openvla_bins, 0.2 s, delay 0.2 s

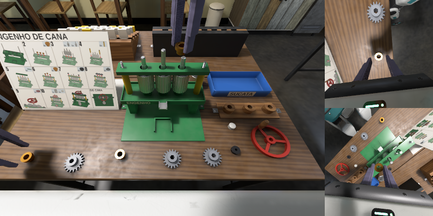R 50 -162 351, -1 58 81, -64 -62 44, 32. L -469 149 450, 0 57 82, 0 82 -57, 54. Base. Head 0 55. Camera 509, 0 -57 -82

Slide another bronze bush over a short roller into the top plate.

129 131 136 128 128 128 44 128 128 128 128 128 128 107 128 128 128 128 128
